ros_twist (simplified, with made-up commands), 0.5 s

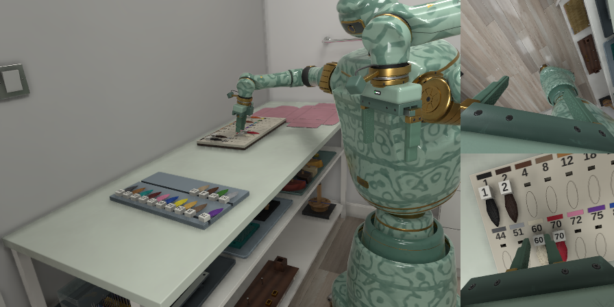R 383 -609 61, 18 -18 -97, -70 -71 0, 29. L 336 333 251, -4 0 -100, 1 -100 0, 110. Base. Camera 769 889 490, -20 -92 -33, -96 25 -10

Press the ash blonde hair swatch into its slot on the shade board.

right_twist: {linear: {x: 0.128, y: 0.164, z: 0.033}, angular: {x: -0.06, y: -0.10, z: 0.56}}
right_gripper: {position: 0.029}
left_twist: {linear: {x: 0.000, y: 0.000, z: 0.000}, angular: {x: 0.00, y: 0.00, z: 0.00}}
left_gripper: {position: 0.110}
cmd_vel: {linear: {x: 0.000, y: 0.000}, angular: {z: 0.000}}
